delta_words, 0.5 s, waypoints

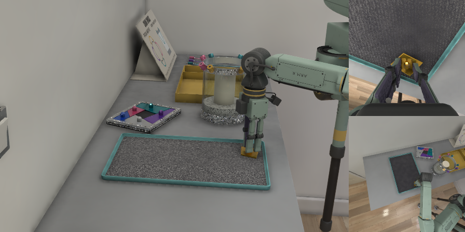R 233 625 1454, 0 100 0, -34 0 94, 28. Base. Camera 661, 1 35 94, 100 -2 0

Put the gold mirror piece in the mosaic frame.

R right 1 down 5 tipaway 0 close 28 B500500500
